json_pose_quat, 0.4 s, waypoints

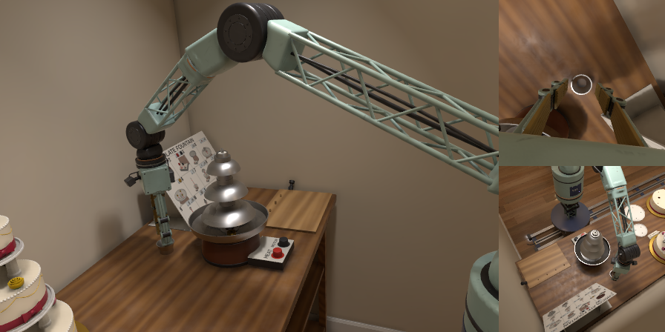R 987 -193 70, -1 0 -100, 71 -71 0, 74. Camera 286 708 665, 37 -87 -33, -93 -36 -7
{"arm": {"position": [0.987, -0.193, 0.070], "rotation": [0.001, 0.923, 0.384, -0.004], "gripper": 0.074}}

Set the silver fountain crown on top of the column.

{"arm": {"position": [0.987, -0.193, 0.047], "rotation": [0.001, 0.923, 0.384, 0.000]}}
